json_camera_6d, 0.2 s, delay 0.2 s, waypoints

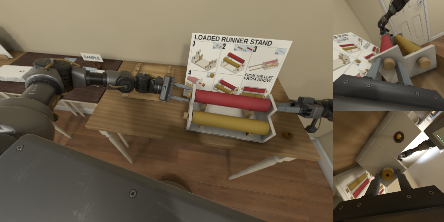R 460 -18 544, -97 -7 22, -23 31 -92, 43. L 97 -76 587, 97 24 0, -24 97 9, 43. Base. Camera 527, 0 -59 -81
{"right": {"position": [0.460, -0.018, 0.544], "rotation": [0.005, 0.947, 0.321, -0.232, 0.313, -0.921], "gripper": 0.043}, "left": {"position": [0.097, -0.076, 0.587], "rotation": [-0.023, 0.086, -0.996, -0.240, 0.967, 0.089], "gripper": 0.043}, "base": [0.000, 0.000, 0.000]}

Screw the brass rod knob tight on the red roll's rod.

{"right": {"position": [0.461, -0.017, 0.544], "rotation": [0.181, 0.401, 0.898, -0.155, 0.913, -0.376], "gripper": 0.043}, "left": {"position": [0.096, -0.075, 0.587], "rotation": [0.086, -0.359, -0.929, -0.224, 0.902, -0.369], "gripper": 0.043}, "base": [0.000, 0.000, 0.000]}
